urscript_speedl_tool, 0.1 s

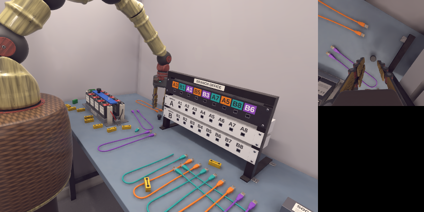R 31 353 1023, -1 100 0, 93 1 -36, 42. Base. Camera 440, 3 33 94, 100 -9 0

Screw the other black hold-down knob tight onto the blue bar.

speedl(in_tool([0.001, 0.017, 0.065, 0.00, 0.00, 0.00]), a=5)
rq_move(174)
set_base([0.000, 0.000, 0.00])
